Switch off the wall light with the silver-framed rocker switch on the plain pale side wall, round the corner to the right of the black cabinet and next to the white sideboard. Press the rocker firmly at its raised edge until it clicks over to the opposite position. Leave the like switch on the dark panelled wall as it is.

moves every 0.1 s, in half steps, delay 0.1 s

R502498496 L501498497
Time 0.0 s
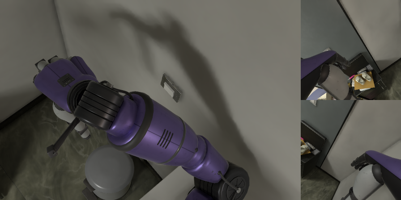C570 R461785347500600500436500577168t526482716i537682718m507683719r478684713l451681680e575786291 L346782267500600500564500423168t526519716i537318718m507317719r478316713l451319680e289733151

Rt512507502i500506498m500502500
Rt564546501i503526488m500516498r499507498l499501499
R501498497t600598476i507551469m500540492r498521493l495508495
Rt587641441i509558458m501560479r494551474l489518488
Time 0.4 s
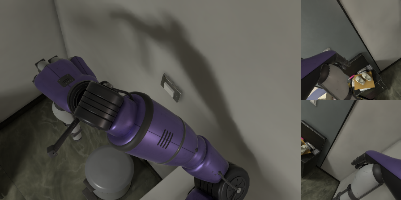C570 R461785347500600500436500577162t569507720i538696713m507694718r478688712l451679681e575786291 L346782267500600500564500423168t526519716i537318718m507317719r478316713l451319680e289733151

Rt516648418i507541467m501562465r493551471l482532473
Rt468605437m501534477r494541470l484527474
Rt467548472i501509490m500518484r497516486l490518481
Rt487509496i498503497m500505495r499505495l495510488
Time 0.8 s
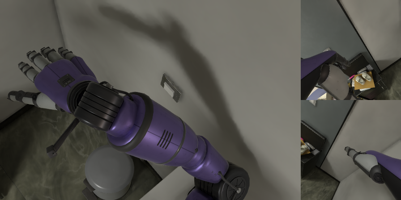C570 R461785347500600500436500577051t610674633i546743680m508760687r470747678l433708659e575786291 L346782267500600500564500423168t526519716i537318718m507317719r478316713l451319680e289733151

Rt497484513i488464528m498460526r500482514l498504495
Rt487461521i484403546m499376532r504409535l504460526
Rt468438518i487359536m502327474r510341495l519388521
Rt447425499i495389510m504366423r512352427l528362467
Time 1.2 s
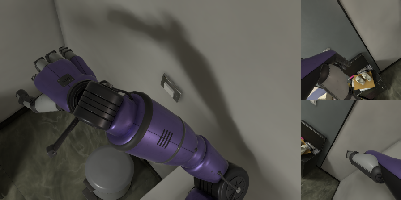C570 R461785347501600500436501577000t594651652i531674720m506673720r472687708l434689672e575786292 L346782267500600500564500423168t526519716i537318718m507317719r478316713l451319680e289733151

Rt452443490r509421409l522406426
Rt468464488i501487497l515469440
Rt486490491i501497499
Rt496496496m501499496r500500496l501500492
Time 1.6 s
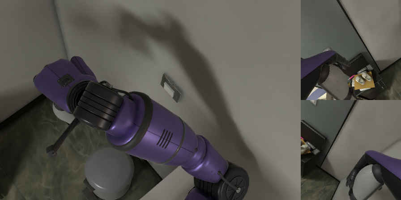C570 R461785347501600500436500577000t540582644i529592720m510576639r483570619l461567611e575786292 L346781267500600500564500423168t526519716i537318718m507317719r478316713l451319680e289733151

Rt498496498i500497499m501499496
R506500498502500499500i500497499m500499496
R513506501503498498500i500497499m500499496r500500499
R517512504505496497500i500497499m500500497
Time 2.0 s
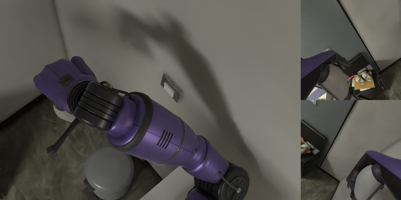C570 R461785347501600501436500577000t537578641i529588719m511575634r483570616l461568605e575786291 L346781267500600500564500423168t526519716i537318718m507317719r478316713l451319680e289733151

R523516507507494496500i500497499m500501497
R530520509507494493500m500501498
R535524511509492492500i500497499
R541526512512492490500i501494498e504520500
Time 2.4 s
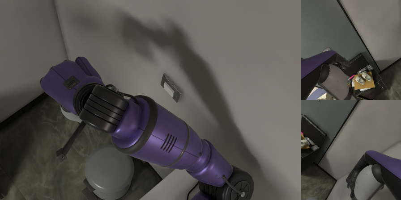C570 R467790350506600506432499573000t537577641i530585718m511576630r483570616l461568605e579788289 L346782267500600500564500423168t526519716i537318718m507317719r478316713l451319680e289733151

R546528513513492487500i500497499
R551530513514490484500i500499500
R555530512514488481500
R560528512516488480500i500502501
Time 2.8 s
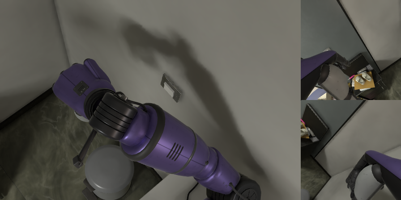C570 R478796354516597518427499568000t537577641i530582717m511576630r483570616l461568605e585793284 L346782267500600500564500423168t526519716i537318718m507317719r478316713l451319680e289733151

R562526512518488479500
R566524510517488478500
R568520509515488476500
R566514507516488473500
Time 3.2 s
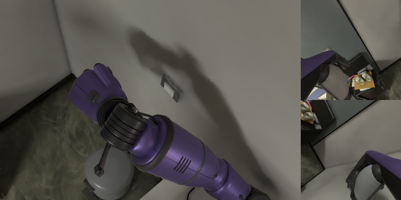C570 R492802358529590533421504561000t537577641i530584718m511576630r483570616l461568605e593797276 L346781267500600500564500423168t526519716i537318718m507317719r478316713l451319680e289733151

R565510506515488471500e514494484 Le498514511
R563506502515488471500e514488481
R572502501516486466500e517486478
R577498501519484462500e519486474
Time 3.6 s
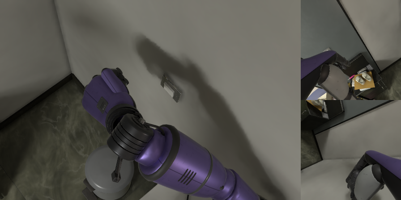C570 R505804361542579545417512555000t537577641i530584718m511576630r483570616l461568605e599797269 L346781267500600500564500423168t526519716i537318718m507317719r478316713l451319680e289733151

R563492498516488469500e513486483
R548490498512490474500e501488497
R541490497510492475500e500488500 L501500497
R536490496508492479500
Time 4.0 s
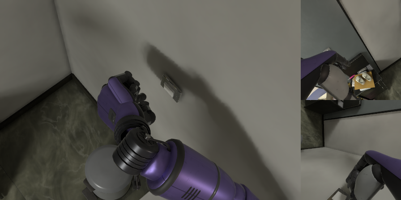C570 R519801362554561558417527549000t537577641i530584718m511576630r483570616l461568605e607794258 L346781267500600500564500423168t526519716i537318718m507317719r478316713l451319680e289733151

R532488494507492481500
R527486494506494484500
R518490495503496486500e486490523
R514492496501498490500e483494530
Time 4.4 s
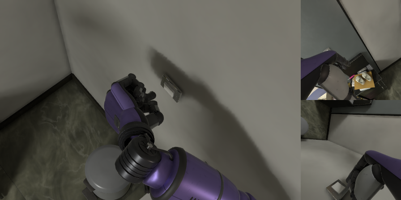C570 R525798362558549565419536546000t537577641i530584718m511576630r483570616l461568605e610791252 L346781267500600500564500423168t526519716i537318718m507317719r478316713l451319680e289733151

R510494496501500494500e483500532
Re480504536
R503498498500500500500
hold
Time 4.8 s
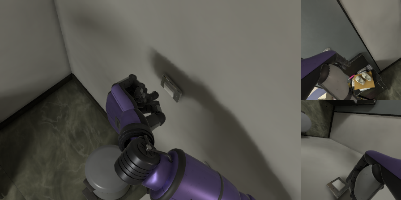C570 R526797362560546565420538546000t537577641i530584718m511576630r483570616l461568605e610789250 L346782267500600500564500423168t526519716i537318718m507317719r478316713l451319680e289733151

hold
hold
hold
hold
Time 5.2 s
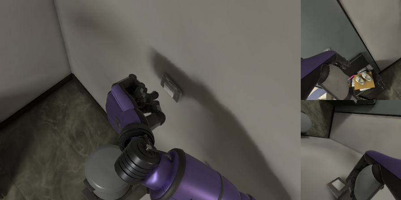C570 R526797362560546565420538546000t537577641i530584718m511576630r483570616l461568605e610789250 L346782267500600500564500423168t526519716i537318718m507317719r478316713l451319680e289733151

R505496497
hold
hold
R502498496
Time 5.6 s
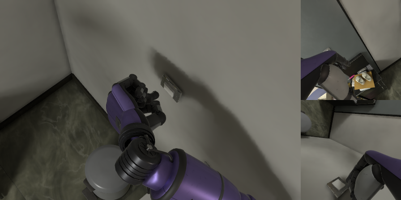C570 R527797362560546565420538546000t537577641i530584718m511576630r483570616l461568605e611789250 L346782267500600500564500423168t526519716i537318718m507317719r478316713l451319680e289733151

hold
R506502498
R519512504
R533520510
